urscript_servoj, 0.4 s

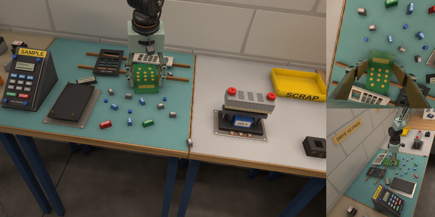R joints 25 43 104 5 27 138, 763 -320 29, 10 0 -99, -23 97 -3, 95. Torso joints 146. Camera -35 -448 669, 71 5 -70, 13 -99 6
servoj([0.4285, 0.7523, 1.8203, 0.0894, 0.4761, 2.4035])
rq_move(117)
set_torso([0.146])

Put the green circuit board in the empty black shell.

servoj([0.4258, 0.7492, 1.7808, 0.0124, 0.5940, 2.4771])
rq_move(125)
